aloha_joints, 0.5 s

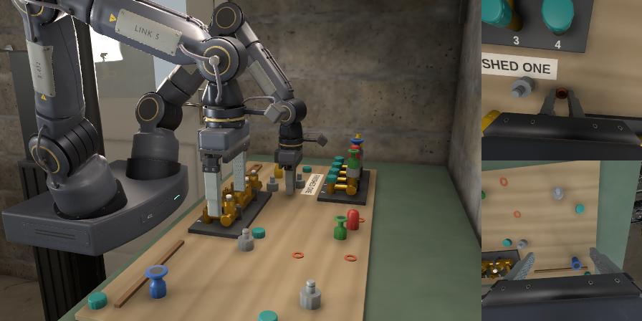R joints 5 20 3 92 -23 68 6, 468 -286 196, 0 0 -100, 1 -100 0, 110. L joints -4 38 -8 104 -24 39 17, 463 221 32, 0 0 -100, 1 -100 0, 24. Torso joints 512. Base. Camera 715 -909 447, -32 91 -27, 94 33 -3
[-0.069, 0.670, -0.137, 1.816, -0.423, 0.687, 0.305, 0.22, 0.092, 0.357, 0.058, 1.612, -0.399, 1.184, 0.106, 1.00, 0.512, 0.000, 0.000, 0.000]

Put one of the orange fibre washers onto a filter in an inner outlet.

[-0.276, 0.510, -0.118, 1.935, -0.405, 0.800, 0.482, 0.19, 0.092, 0.357, 0.058, 1.612, -0.399, 1.185, 0.106, 1.00, 0.512, 0.000, 0.000, 0.000]
